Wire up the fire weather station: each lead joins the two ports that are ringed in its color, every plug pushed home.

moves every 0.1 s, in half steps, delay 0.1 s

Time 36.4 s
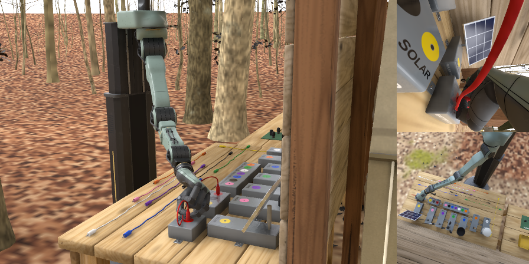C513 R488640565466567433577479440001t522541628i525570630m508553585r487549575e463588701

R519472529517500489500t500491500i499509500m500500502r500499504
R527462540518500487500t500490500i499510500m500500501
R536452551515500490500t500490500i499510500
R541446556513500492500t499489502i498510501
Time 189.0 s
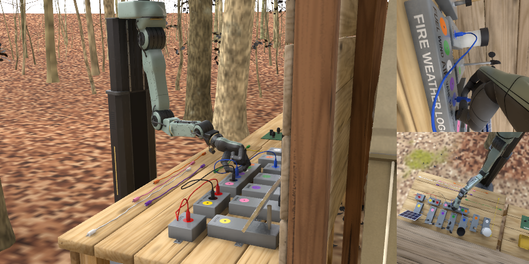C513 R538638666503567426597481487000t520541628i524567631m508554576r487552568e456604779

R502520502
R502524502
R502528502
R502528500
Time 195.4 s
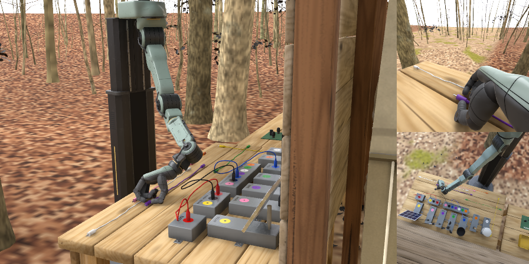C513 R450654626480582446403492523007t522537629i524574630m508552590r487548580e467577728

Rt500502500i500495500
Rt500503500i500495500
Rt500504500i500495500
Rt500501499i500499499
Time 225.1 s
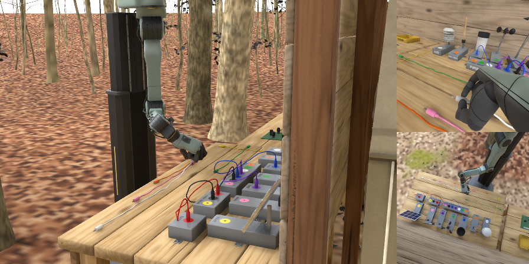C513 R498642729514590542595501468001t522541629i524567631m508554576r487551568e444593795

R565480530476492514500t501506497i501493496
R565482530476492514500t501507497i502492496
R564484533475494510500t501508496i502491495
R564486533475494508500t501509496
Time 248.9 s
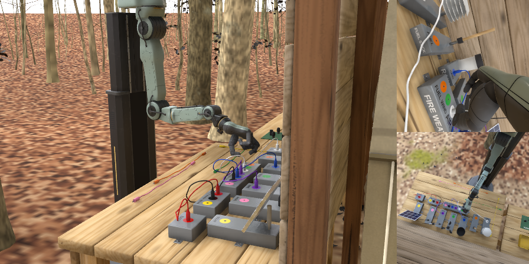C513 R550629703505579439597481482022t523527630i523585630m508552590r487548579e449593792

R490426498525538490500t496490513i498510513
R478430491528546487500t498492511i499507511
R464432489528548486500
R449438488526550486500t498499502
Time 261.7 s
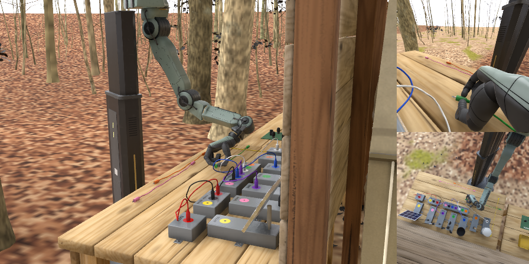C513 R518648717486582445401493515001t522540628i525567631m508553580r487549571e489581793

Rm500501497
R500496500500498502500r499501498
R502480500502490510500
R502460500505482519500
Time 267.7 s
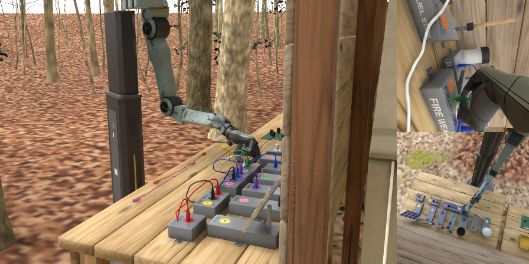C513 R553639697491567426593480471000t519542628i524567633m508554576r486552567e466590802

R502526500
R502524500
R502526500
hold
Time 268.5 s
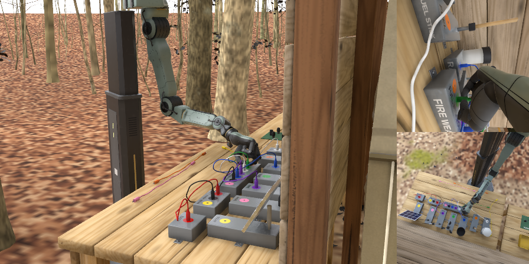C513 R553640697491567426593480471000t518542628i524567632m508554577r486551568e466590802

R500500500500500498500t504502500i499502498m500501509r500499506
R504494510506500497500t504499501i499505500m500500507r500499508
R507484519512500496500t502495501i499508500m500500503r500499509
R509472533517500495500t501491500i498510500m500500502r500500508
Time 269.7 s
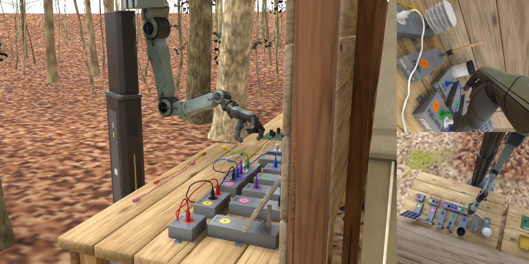C513 R556614717496580440592480467042t518514643i520598644m508553589r487548580e462592808

R448450542
R434482547t500501500
R426510546t502500500
R426530544t500498500
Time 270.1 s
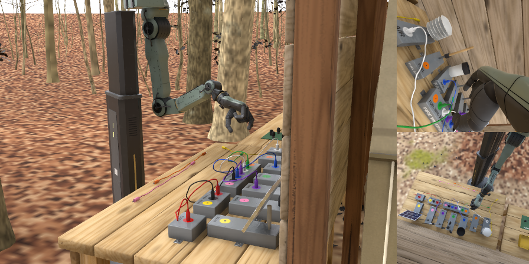C513 R545606727496580440592480467043t518514645i520600646m508553589r487548580e454593814

R430544541
R435552536
R442552531
R455546525
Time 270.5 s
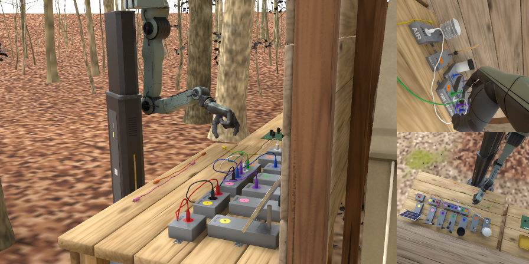C513 R530615736496580440592480467045t518513645i520600646m508553589r487548580e438592827

R467536519
R481522509
R494508503
hold
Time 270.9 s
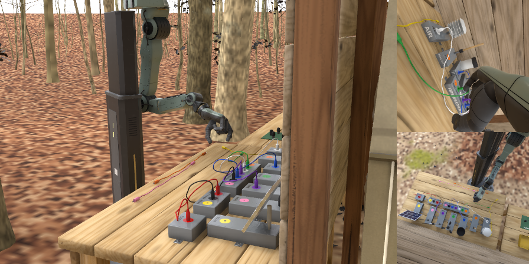C513 R524622740496580440592480467045t518513645i520600646m508553589r487548580e430590834

hold
hold
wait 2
R500498500
hold
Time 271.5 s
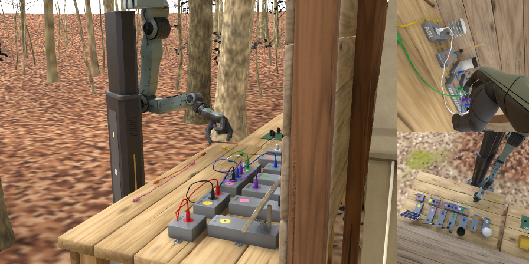C513 R524622740496580440592480467045t518513645i520600646m508553589r487548580e430590833

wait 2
R500500498
B500500497
B500500492
B500500487
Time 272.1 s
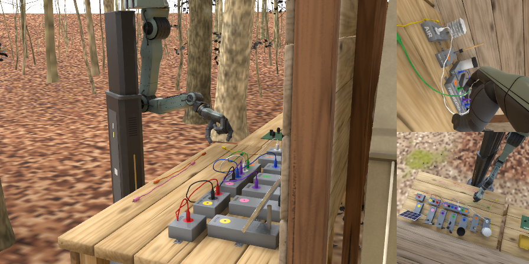C513 R524622739496580440592480467045t518513645i520600646m508553589r487548580e430591833

B500500484
B500500480
B500500475
B500500472
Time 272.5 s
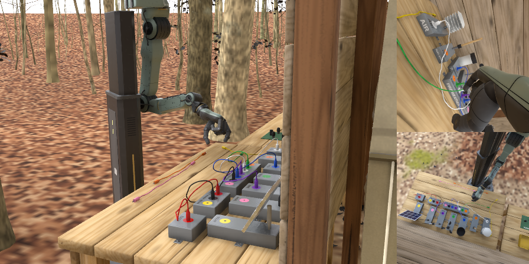C513 R520622735493580440590480462045t518513645i520600646m508553589r487548580e431591833

B500500468
B500500465
R498500498 B500500461
B500500458
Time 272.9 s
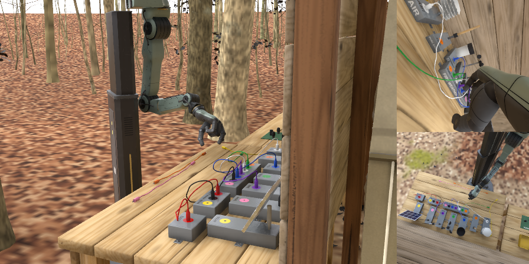C513 R512622726487580441586480454045t518513645i520600646m508553589r487548580e433591833

R500500500 B500500454
B500500451
B500500448
B500500446
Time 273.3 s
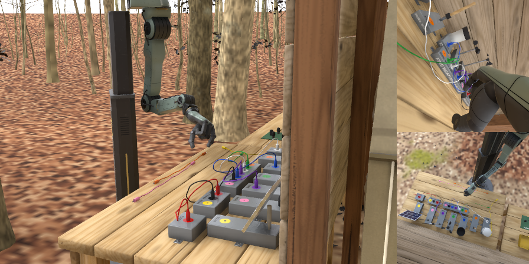C513 R500622716479580444579480442045t518513645i520600646m508553589r487548580e437591833

B500500443
B500500441
B500500438
R500500500500502500500 B500500436
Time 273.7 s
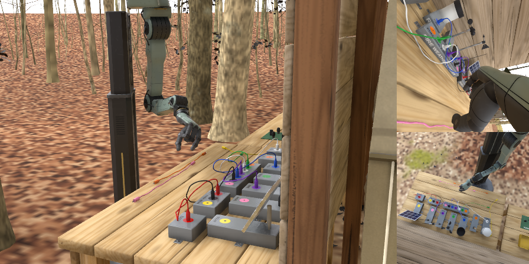C513 R483622705470580448568480429045t518513645i520600646m508553589r487548580e441591831

B500500434
B500500434
R498500500 B500500433
B500500431
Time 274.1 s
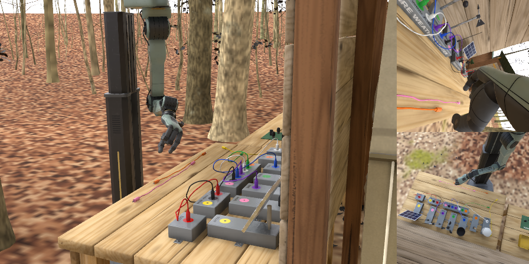C513 R461622697460580456552480417045t518513645i520600646m508553589r487548580e445591829

B500500430
B500500429
B500500429
B500500429
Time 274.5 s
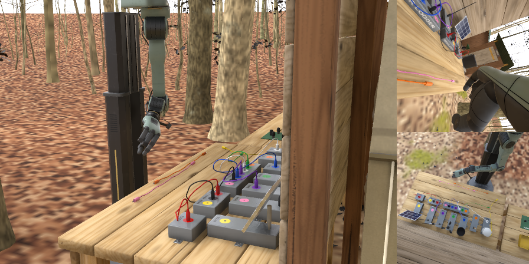C513 R436622693451580465533480408045t518513645i520600646m508553589r487548580e449591825

B500500430
B500500429
B500500430
B500500431
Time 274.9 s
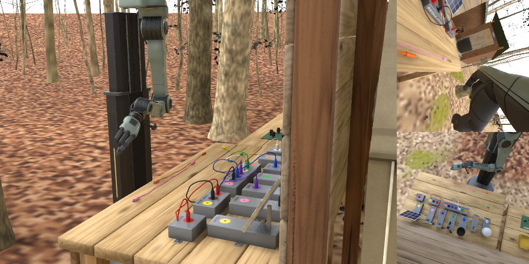C513 R410622695445580477512480403045t518513645i520600646m508553589r487548580e452591821

B500500432
B500500434
B500500435
B500500437
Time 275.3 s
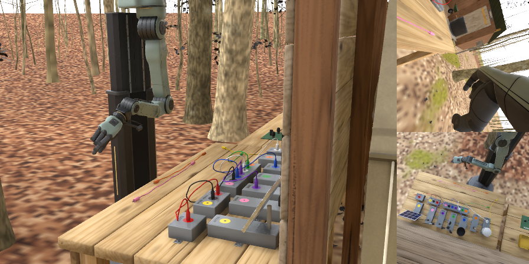C513 R389622700441580488494480402045t518513645i520600646m508553589r487548580e453591816

B500500439
B500500441
B500500443
B500500446
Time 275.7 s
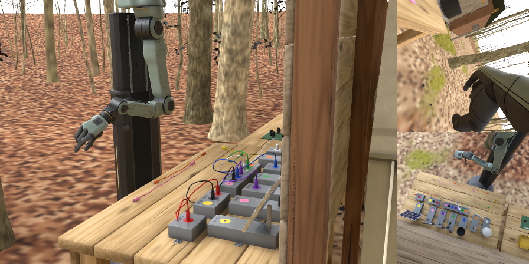C513 R367622712440580500473480406045t518513645i520600646m508553589r487548580e454591812

B500500449
B500500452
B500500455
B500500458
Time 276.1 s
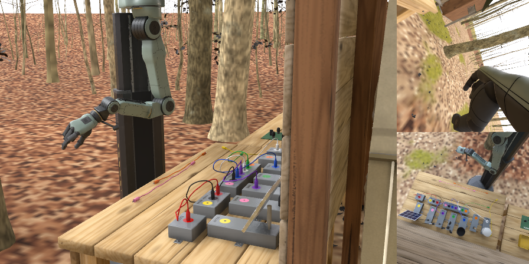C513 R352622723441580510458480411045t518513645i520600646m508553589r487548580e454591808

B500500461
B500500465
R502500498 B500500469
B500500473
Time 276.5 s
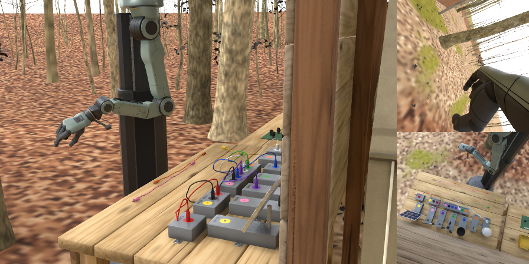C513 R342622733443580517448480417045t518513645i520600646m508553589r487548580e454591805

B500500477
B500500480
B500500484
R500500500500498500500 B500500489
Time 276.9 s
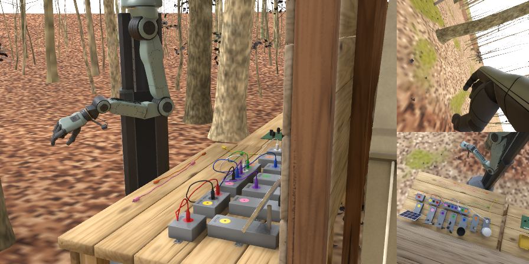C513 R338622739444580521442480421045t518513645i520600646m508553589r487548580e453591803

B500500493
hold
B506500499
B519500500
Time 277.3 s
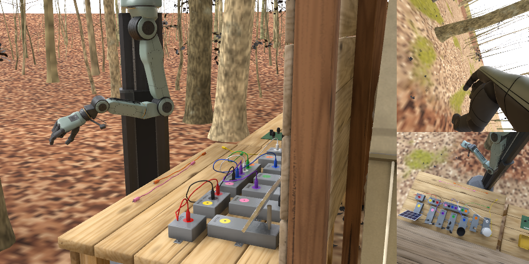C513 R335622742444580522440480422045t518513645i520600646m508553589r487548580e454591803

B533500500
B542500500
B544500500
B539500500
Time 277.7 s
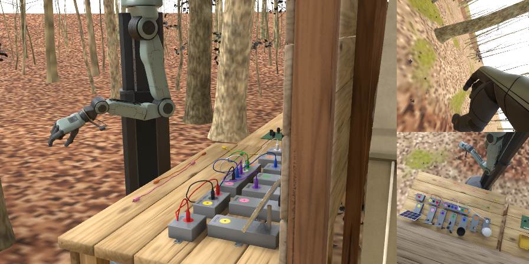C513 R337622730444580522440480422045t518513645i520600646m508553589r487548580e456591790

B527500500
B512500500
R499498506
hold
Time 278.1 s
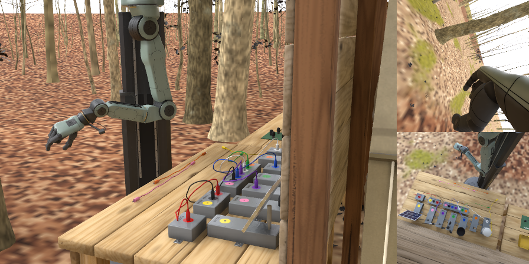C513 R340622717444580523440480422045t518513645i520600646m508553589r487548580e458591778

hold
hold
hold
hold
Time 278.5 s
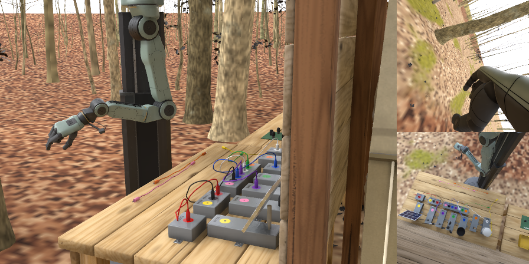C513 R339622718444580522440480422045t518513645i520600646m508553589r487548580e458591778

hold
R505476495500496498500t501501499i500498498
R514454486499492496500t502505493i501495492
R530444469498484490500t503509485i502492487
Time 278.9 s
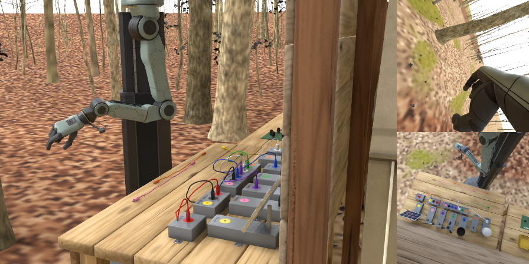C513 R340620717444580521441480422044t518513645i520599646m508553589r487548580e457591778

R545442452498474486500t503511486i502491488
R558448442500472484500t502510491i502491493
R567456437499472482500t501510497i501491497
R571464434499474482500
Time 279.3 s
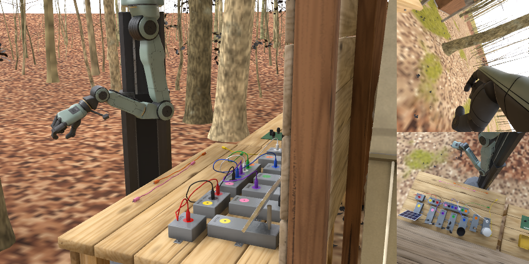C513 R349608707449585512453484413025t522526629i522587631m508553589r487548580e454591777

R573472434500474484500i500495500
R577476435500474484500t500501500
R579478437499474482500
R582482439501474482500t500498500
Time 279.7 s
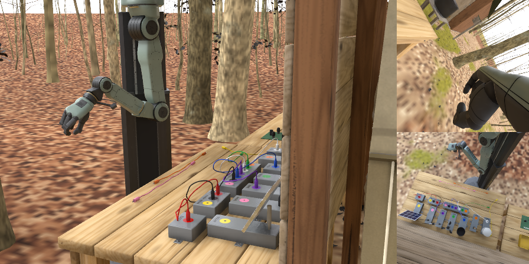C513 R365601692457590503470488405015t522532629i523580630m508553589r487548580e447592775

R584486440501476482500t500500499i500497499m500500499r500500498
R584488442501476484500t500501500i500499500m500500501r500500499
R586490444501474484500t500501500m500500501
R589492448503476481500t500501500i500501500r500500501
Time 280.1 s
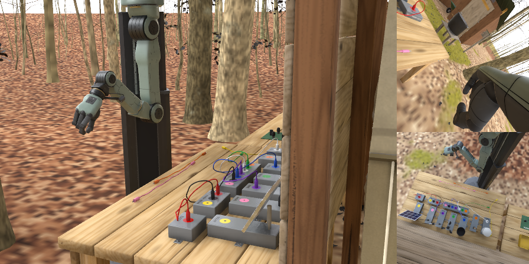C513 R384598679468595497486492401014t522532628i523578630m508553589r487548579e441593770

R591494449503476481500t500501500i500501500
R592496451503476481500
R595496457503476481500
R595498461503474481500
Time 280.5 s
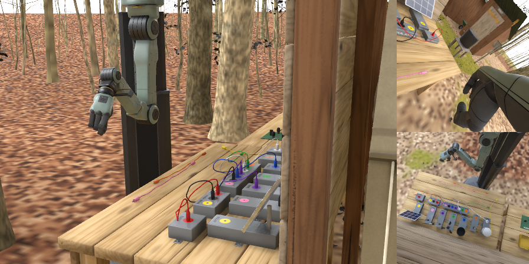C513 R404596667481598494504495400013t522534628i523579630m508553590r487548580e437593763

R598502465505476483500
R599504471505476483500
R601504474505476481500
R602506482505476481500
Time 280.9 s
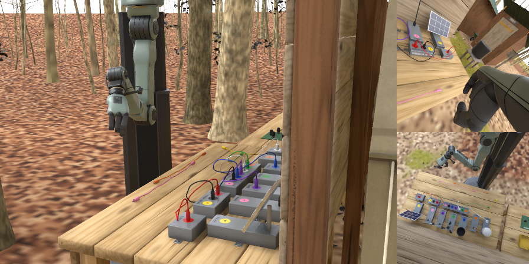C513 R425596660493600496522497402013t522534628i523579630m508553590r487548580e435593756

R601508488505476483500
R602510494507476483500
R603512500507476483500
R602514508508476485500
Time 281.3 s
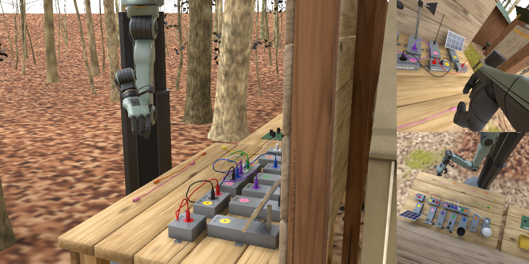C513 R445597657504600499537498407013t522534628i523579630m508553590r487548580e436592751

R602516517508476485500
R599518525510476484500
R596518532510476484500
R595520538510476484500
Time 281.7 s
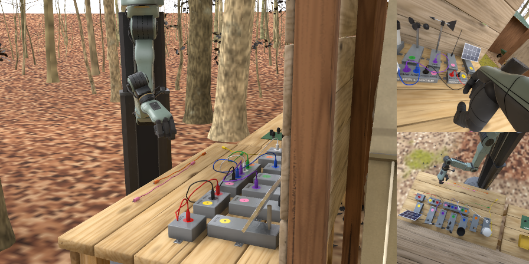C513 R471601660515598509555499417013t522534628i523579630m508553590r487548580e439592750

R592522544510476484500
R589522549512476484500
R586522556512476486500
R581524562512478486500
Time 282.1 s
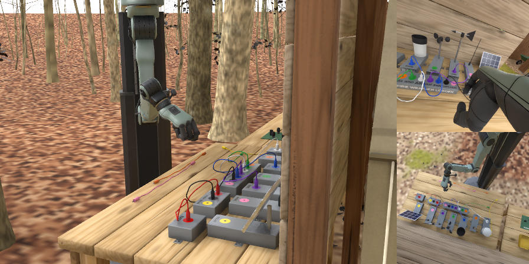C513 R491605669523595519570498428013t522534628i523579630m508553590r487548580e440592752

R577524567512478486500
R572524570512476486500
R570526572512476488500
R566526575512476488500
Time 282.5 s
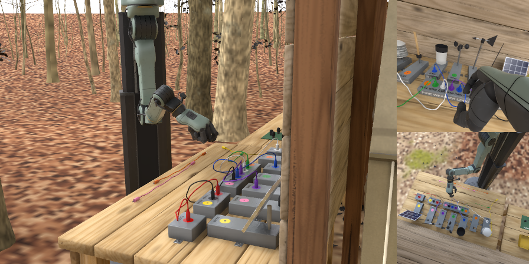C513 R509610684527591532581496442013t522534628i523579630m508553590r487548580e441593755

R563526579512476488500
R559528582513476490500
R556528584511478490500
R552528587509482493500
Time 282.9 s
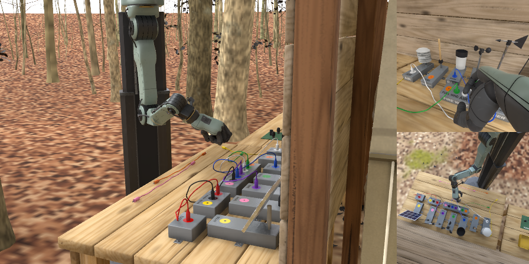C513 R523615701526586544590494458013t522534628i523579630m508553590r487548580e441593759

R550528589509486495500
R547526592505490495500
R543528593504496497500
R541528595
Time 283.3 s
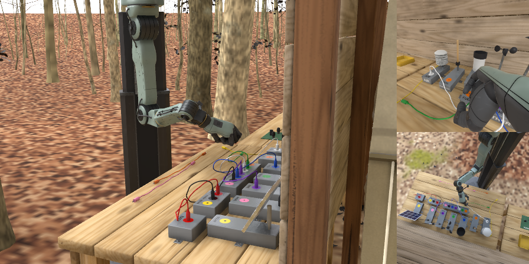C513 R534620721524583551595492468013t522534628i523579630m508553590r487548580e439593764

R539528595
R535530596
R531532596
R529534597
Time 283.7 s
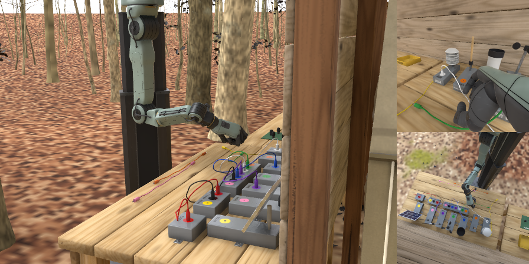C513 R543626741523582552595493469013t522534628i523579630m508553590r487548580e433593770

R527536597
R525538593
R521540586
R514542567
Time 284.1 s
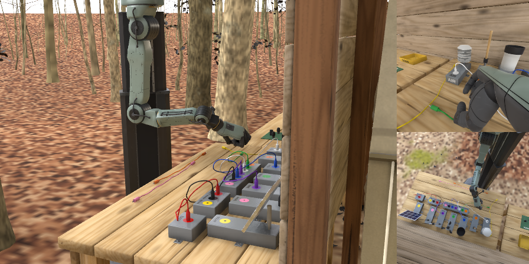C513 R550634762524582552595493469013t522534628i523579630m508553590r487548580e427593770

R507540545
R501526522
R499510506
hold
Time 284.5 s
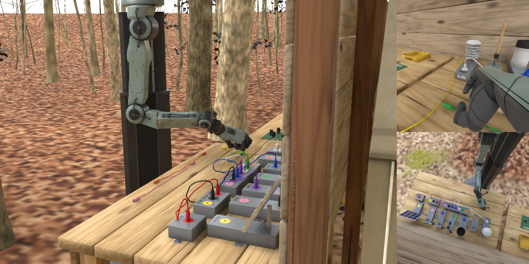C513 R552641773524582552595493468013t522534628i523579630m508553590r487548580e426592768

hold
R504512512
R508524527
R512534539
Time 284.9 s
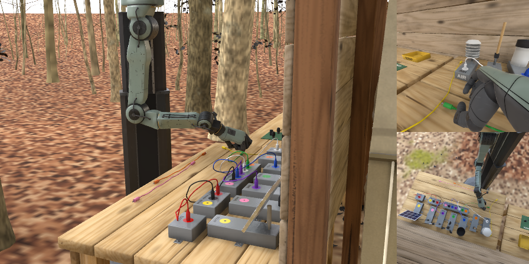C513 R553642774524582552595492468013t522534628i523579630m508553590r487548580e426592768

R515538542500498498500
R511534535
R507528521
R502522510
